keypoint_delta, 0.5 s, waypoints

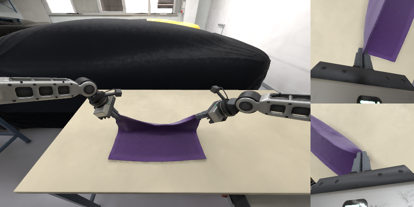R 214 391 370, -45 78 43, 68 0 73, 4. L -187 403 376, 30 94 18, 0 19 -98, 3. Base. Head -3 40. Camera 719, 0 64 77, 100 0 0

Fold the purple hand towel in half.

R502515431501494510495494503 L496519410501489553501483542
